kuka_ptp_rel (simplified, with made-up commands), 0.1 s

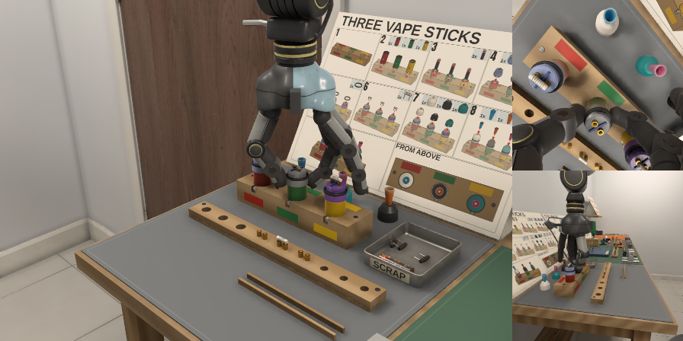R joints -17 38 2 107 -2 35 62, 672 209 75, 1 0 -100, 75 -66 1, 26, tips 0 -26 175, 30 95 176, 0 24 178, -30 94 176. Torso joints 499. Camera 145 -393 448, 54 73 -42, 79 -61 -3

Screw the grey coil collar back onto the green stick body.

PTP_REL {A1 -0.01, A2 0.06, A3 0.03, A4 -0.12, A5 0.04, A6 -0.09, A7 0.01}
GRIP(10.8)
